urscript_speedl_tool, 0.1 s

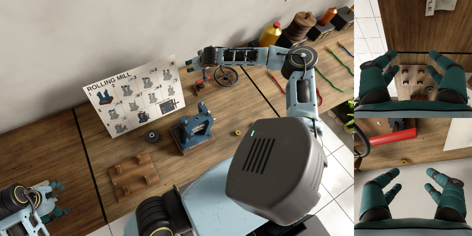R 123 761 632, -15 85 50, -96 -1 -28, 52, tips 19 -34 131, 19 34 131, -19 34 131, -19 -34 131. L -386 715 -5, 0 100 0, -44 0 90, 61, tips 19 39 131, 19 -39 131, -19 -39 131, -19 39 131. Base. Camera 915, 3 91 40, 100 -4 0

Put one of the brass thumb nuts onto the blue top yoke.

speedl(in_tool([-0.063, -0.105, 0.203, -0.53, -0.34, -0.73]), a=5) # right
rq_move(136) # right
set_thumb([0.000, 0.000, 0.000]) # right
set_index([0.000, 0.000, 0.000]) # right
set_middle([0.000, 0.000, 0.000]) # right
set_ring([0.000, 0.000, 0.000]) # right
speedl(in_tool([0.000, 0.000, 0.000, 0.00, 0.00, 0.00]), a=5) # left
rq_move(114) # left
set_thumb([0.000, 0.000, 0.000]) # left
set_index([0.000, 0.000, 0.000]) # left
set_middle([0.000, 0.000, 0.000]) # left
set_ring([0.000, 0.000, 0.000]) # left
set_base([0.000, 0.000, 0.00])
